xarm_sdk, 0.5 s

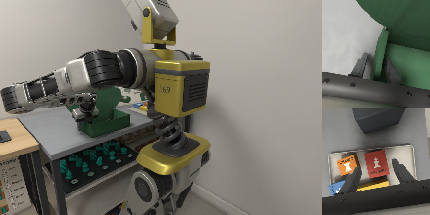R 501 -445 866, 4 -42 -91, -99 -12 1, 71. L 468 112 830, 44 -1 -90, -1 -100 1, 40. Base. Camera -428 494 1217, 65 -71 -29, -73 -68 3
right.set_servo_cartesian([501.1, -444.7, 866.4, 179.5, -25.1, -83.1])
right.set_gripper_position(547)
left.set_servo_cartesian([468.4, 111.6, 829.8, 179.6, -26.1, -0.5])
left.set_gripper_position(308)
base.move(0.0, 0.0, 0.0)

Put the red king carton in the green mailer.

right.set_servo_cartesian([500.7, -449.9, 829.7, 179.7, -25.2, -83.1])
right.set_gripper_position(551)
left.set_servo_cartesian([439.2, 137.1, 930.4, 175.8, -29.5, -13.8])
